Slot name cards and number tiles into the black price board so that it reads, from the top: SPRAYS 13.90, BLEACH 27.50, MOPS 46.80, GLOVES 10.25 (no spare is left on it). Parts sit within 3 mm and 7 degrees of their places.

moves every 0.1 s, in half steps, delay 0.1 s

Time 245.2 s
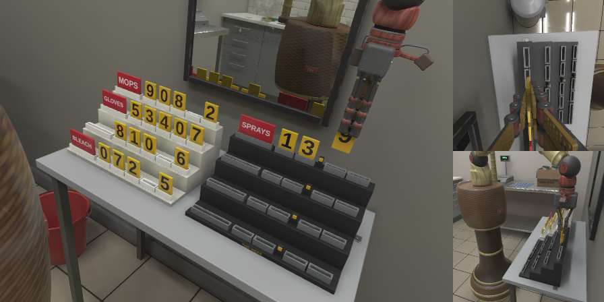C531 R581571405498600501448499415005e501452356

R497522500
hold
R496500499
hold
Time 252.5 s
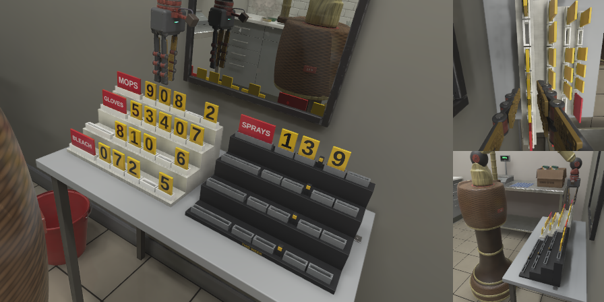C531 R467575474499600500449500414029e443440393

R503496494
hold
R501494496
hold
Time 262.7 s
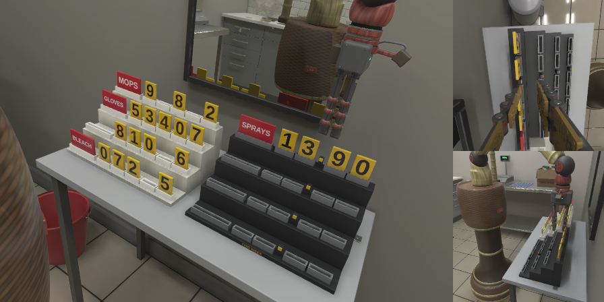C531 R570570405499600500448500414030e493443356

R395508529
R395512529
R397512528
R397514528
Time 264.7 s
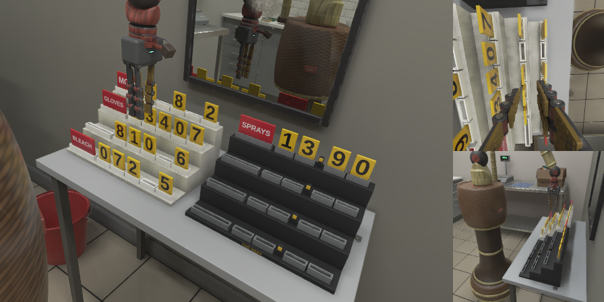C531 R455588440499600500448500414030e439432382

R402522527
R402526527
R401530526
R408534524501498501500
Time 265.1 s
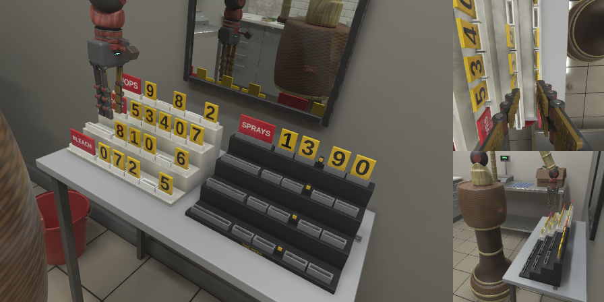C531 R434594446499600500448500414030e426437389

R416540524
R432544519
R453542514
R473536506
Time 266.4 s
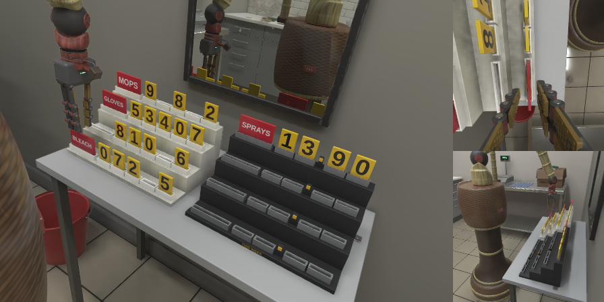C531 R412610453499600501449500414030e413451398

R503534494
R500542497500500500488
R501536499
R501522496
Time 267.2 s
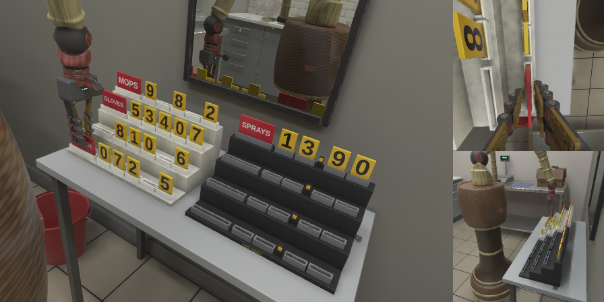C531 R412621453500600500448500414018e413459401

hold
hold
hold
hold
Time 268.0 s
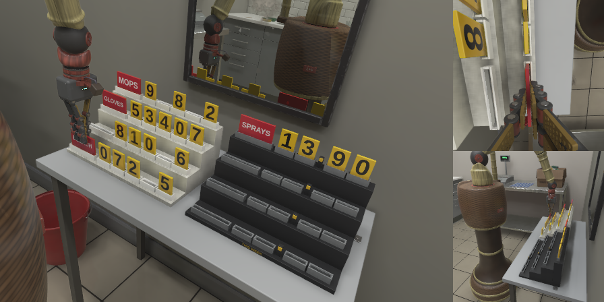C531 R412621453500600500448500414005e413459401

R501450499
R504434496
R514412494
R526400489500500500500
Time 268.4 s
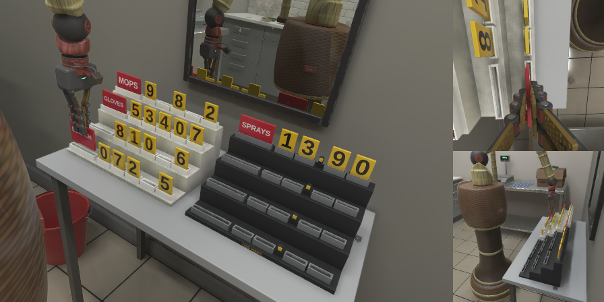C531 R413612453500600501448501414005e414451398

R545400487
R561410480
R578426476
R591440474
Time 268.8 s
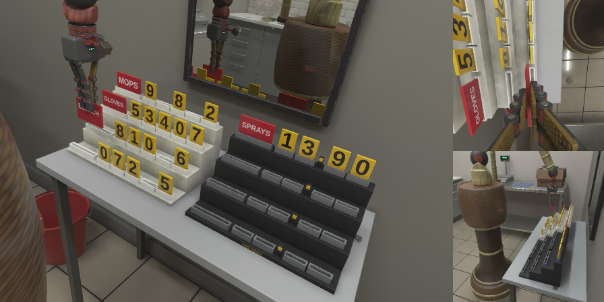C531 R422591450499600501448501414005e419435389

R599456471
R603468470
R605476468
R605478468
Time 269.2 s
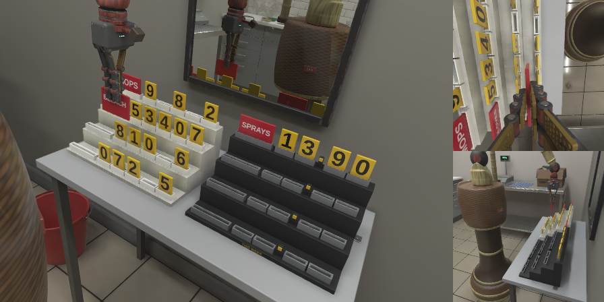C531 R442582444499600501448500414005e431428382

R605480468
R605480468
R606480467
R606480467
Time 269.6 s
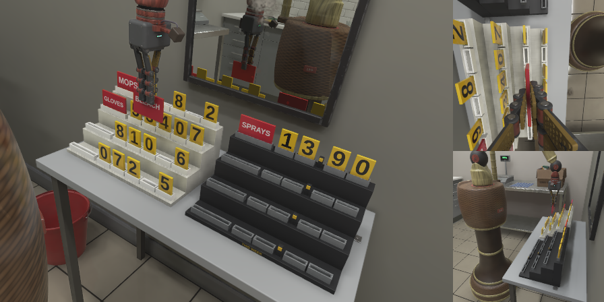C531 R465578438499600501448500414005e443425376

R606484467
R607486468
R606490469
R605494468
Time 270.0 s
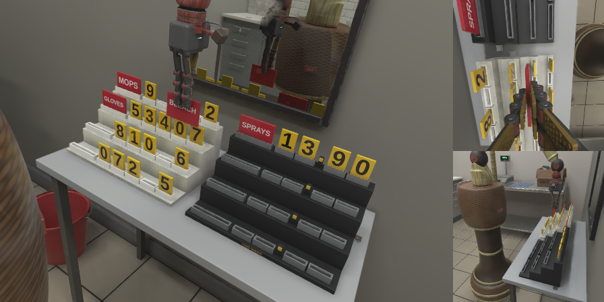C531 R488575431499600501448500414005e454425371

R606502467
R605510468
R596524471
R584538473
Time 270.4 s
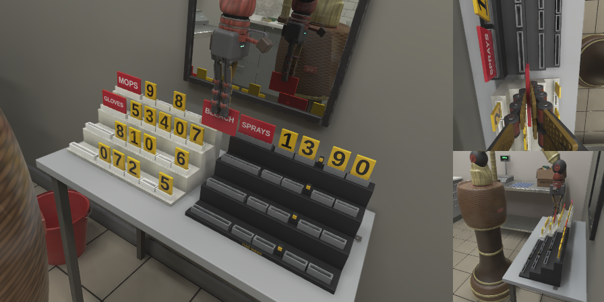C531 R512576425498600501448500414005e467429368

R559548480
R532548489
R513538495
R503522497
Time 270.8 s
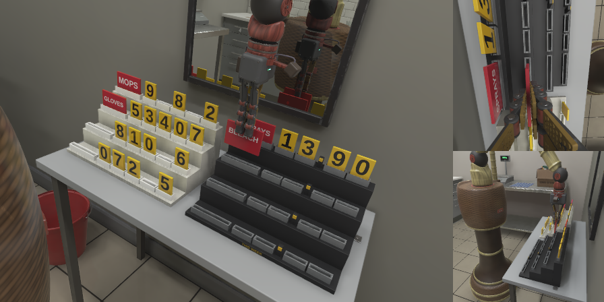C531 R525585421498600501448500414005e476439368

R498508496500500500500
hold
hold
hold
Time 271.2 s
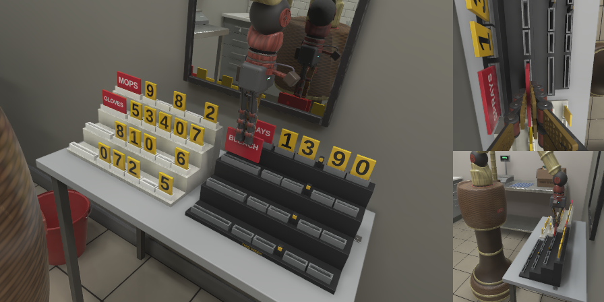C531 R526590421499600501448500414005e477441369

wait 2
R503496497
hold
R501496496
hold
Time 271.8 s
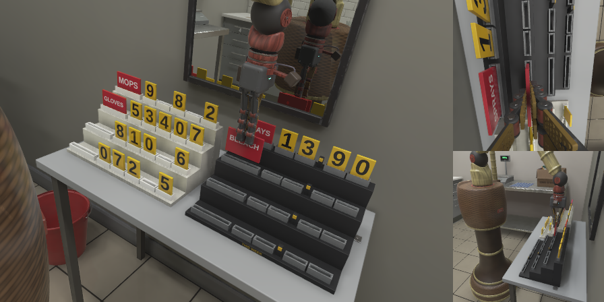C531 R526589421499600501448500414005e478441369

hold
R498504496
R498512496501500499500
R498516496
R500514497
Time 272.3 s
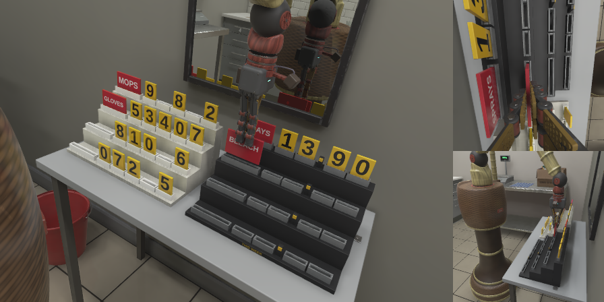C531 R526591420499600501448500414005e478442369

R500516497
R500518497
R500516497
R500510497
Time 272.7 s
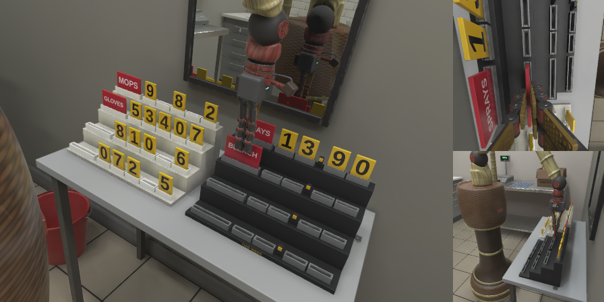C531 R526595420499600501448500414005e479445370

hold
hold
R500498497500500500510
R500496497500500500508
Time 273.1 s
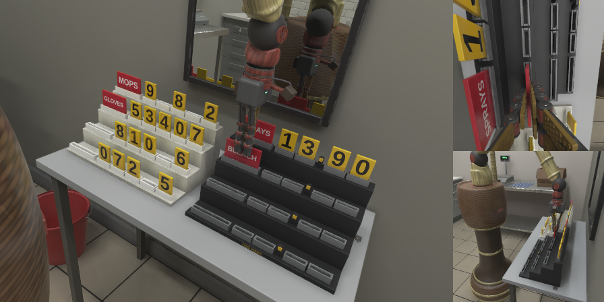C531 R526597420499600501448501414005e479446371

hold
hold
hold
hold
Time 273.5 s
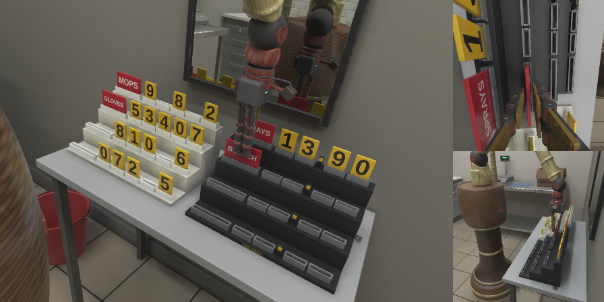C531 R526597420499600501448500414014e479446371

R500496497500500500516
R500488497
R499476499
R497454500
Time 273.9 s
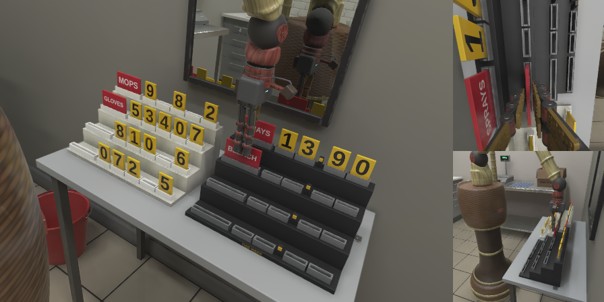C531 R526596420499600501448500414014e479446371

R493434505
R485420516
R476418529
R465428547
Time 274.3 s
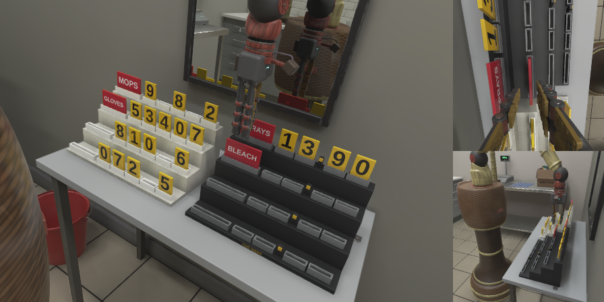C531 R524582423500600501448501414030e475437368

R456442560
R450462570
R447476573
R448488569
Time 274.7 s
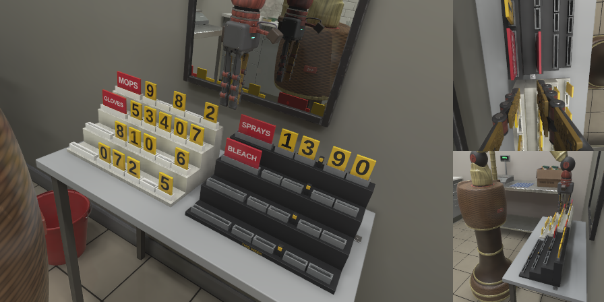C531 R514572437500600500448500414030e467432372

R453494560
R464504546
R475510534
R485514516
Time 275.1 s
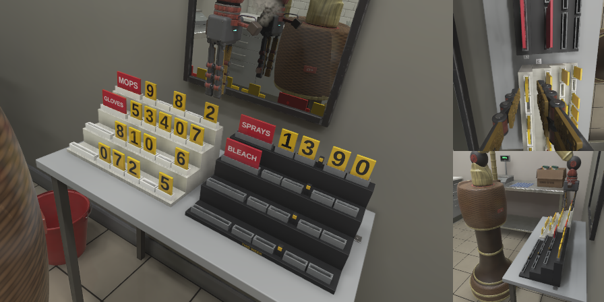C531 R505571449500600500448500414030e462435379

R493512505
R500506497501500501500
hold
hold
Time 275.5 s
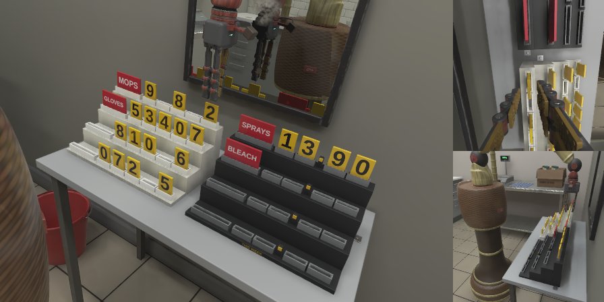C531 R504575452499600500448500414030e461438381

hold
R498506496
R498518496
R500534497
R501540499501498499488
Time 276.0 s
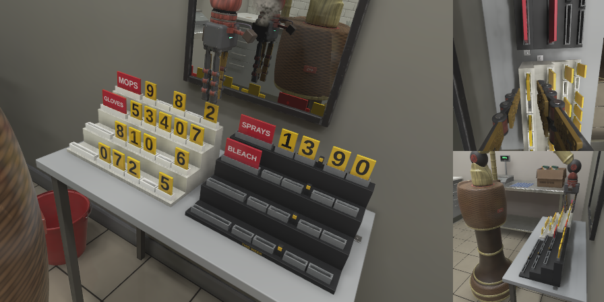C531 R503577452499600500448500414030e462439382

R500534497
R498520496
R500506497
hold
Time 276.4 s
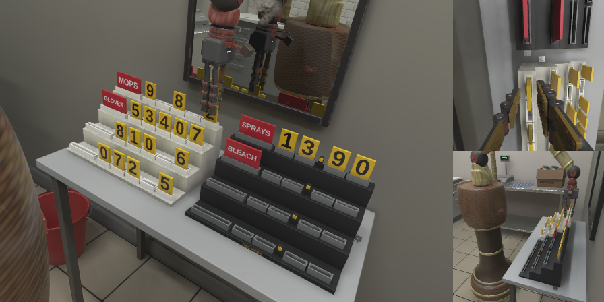C531 R504585452500600501449500414026e463444384

hold
R498498496501500501482
hold
R500496497
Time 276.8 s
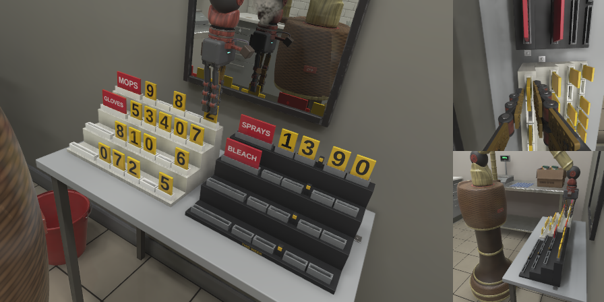C531 R503585452499600501449501414014e463444384

hold
hold
hold
R498494496
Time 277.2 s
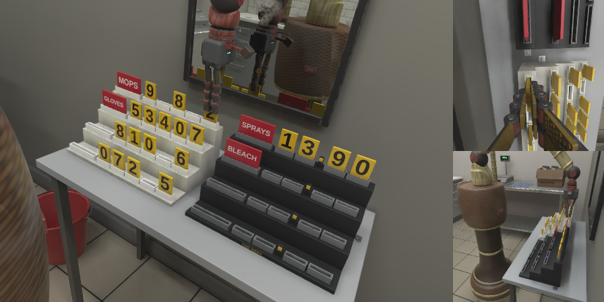C531 R503585452499600501449501414005e463444384

R500486497
R501474496
R501458496
R504444493
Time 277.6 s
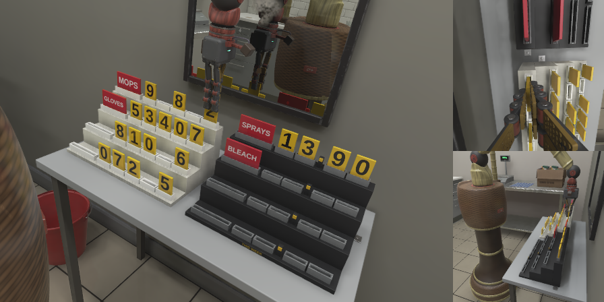C531 R503584452499600502449501414005e463443383

R515432481
R528426469
R544436451499502501500
R559450438
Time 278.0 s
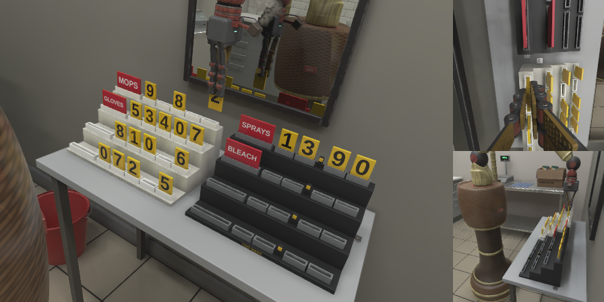C531 R506572450499600502449501414005e462434378

R567470429497500500500
R570480429
R569492425
R569498425
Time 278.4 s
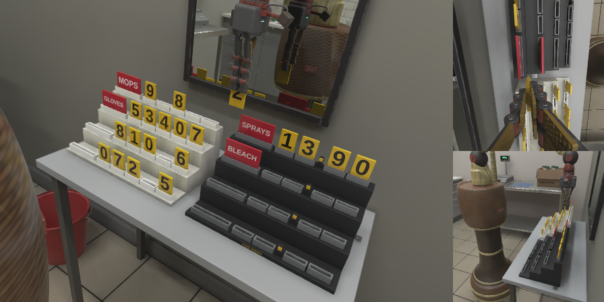C531 R521563435499600501449500414005e468429369

R569508425
R569520427
R562542435
R553558445
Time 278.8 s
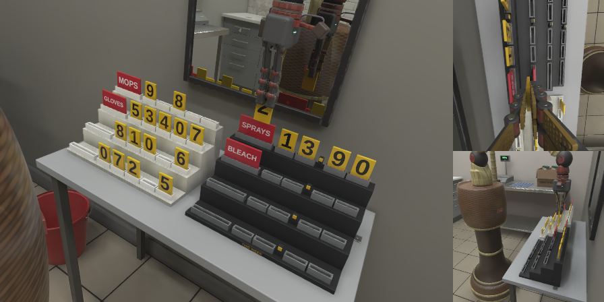C531 R536565419498600501449500414005e476430361

R535572459
R521574473
R511566485
R504552493
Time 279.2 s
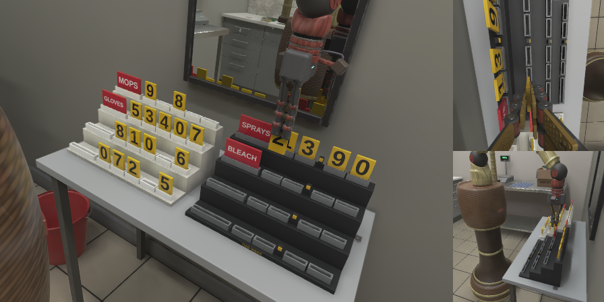C531 R544578410498600501449500414005e485439360

R500532497
R497518497
R497506497
hold
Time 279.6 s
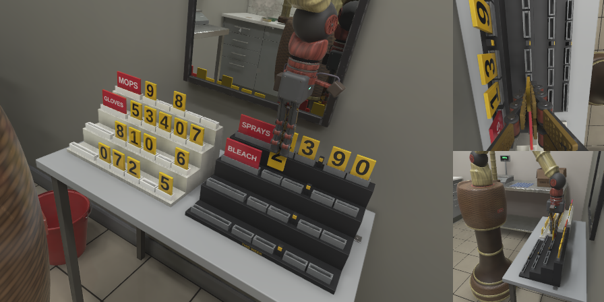C531 R546589409499600501449500414005e487444362

hold
hold
R499504499
R496512499
R496518499501500499500
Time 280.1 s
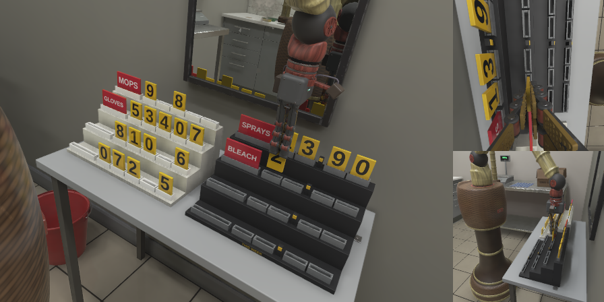C531 R545590409499600501449500414005e488445362

R499516499
R498518496
R498518496
R499516499
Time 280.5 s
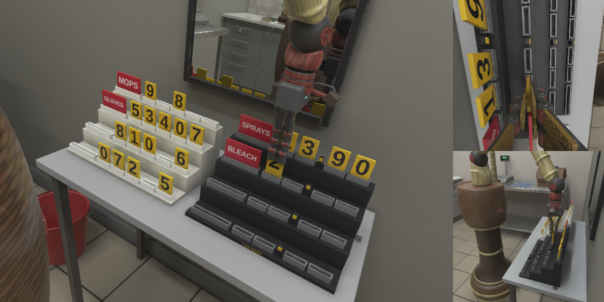C531 R545594409500600501449501414005e489448363

R500510500
hold
hold
R500498497500500500510
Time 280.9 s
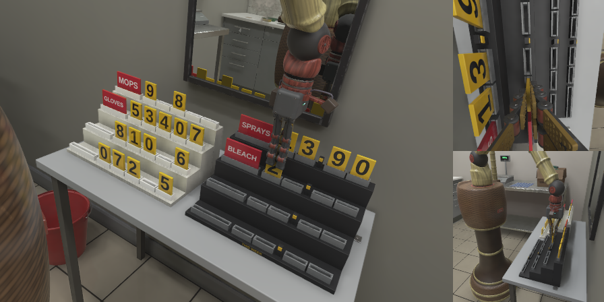C531 R545597409499600501449500414005e489450363

R500498497500500500508
hold
hold
R497496497
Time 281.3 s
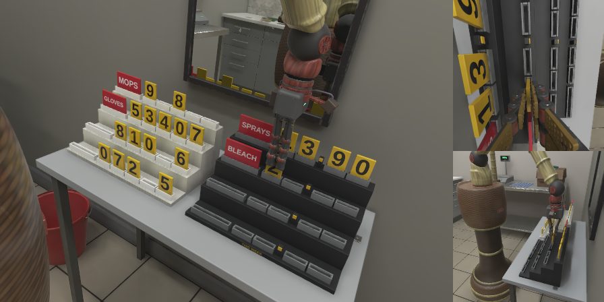C531 R545598409499600501448500414012e490450363

hold
R499494499500500500516
R499486499
R497474500
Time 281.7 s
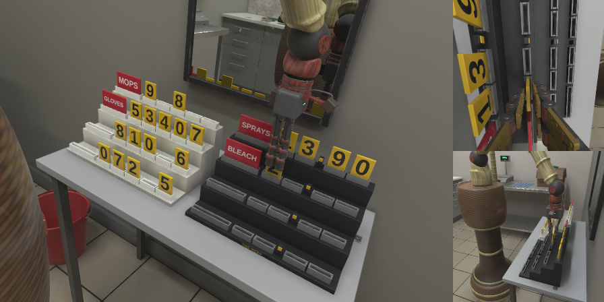C531 R545597409499600501448500414014e489450363

R487456505
R475442513
R453440525
R435446536
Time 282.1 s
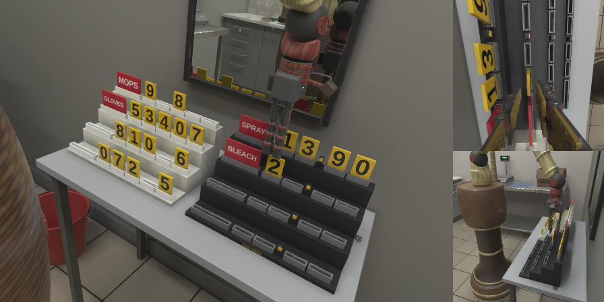C531 R543589410499600501449500414025e486444363

R421460545
R417470549
R415480549
R416484548
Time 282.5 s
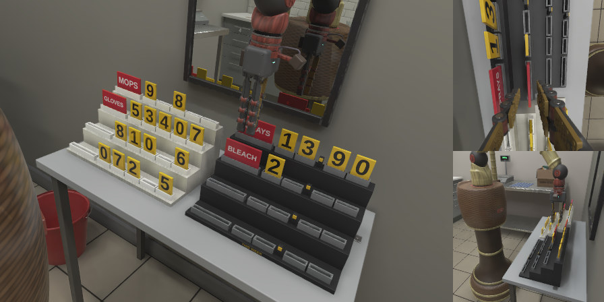C531 R524580421500600501449500414030e475435366

R414490547
R414496547
R421504545
R430512539
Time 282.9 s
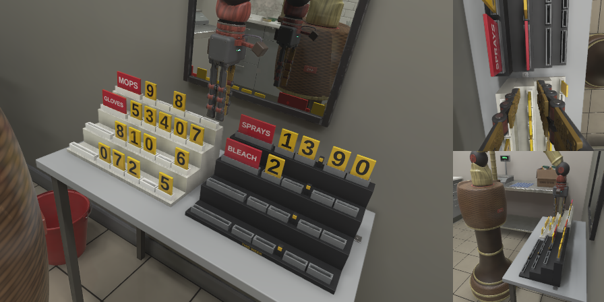C531 R506579433500600500448500414030e465433372

R448522528
R467528519
R485524508
R494514500
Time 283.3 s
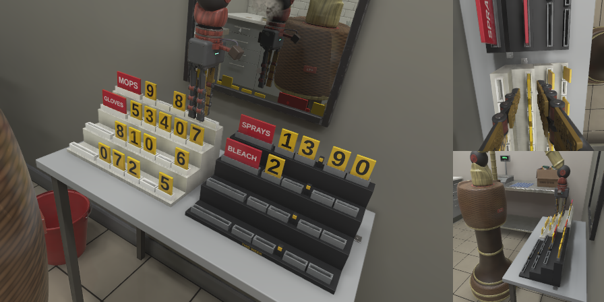C531 R496584438500600500448500414030e460436378

R500504497
hold
hold
hold
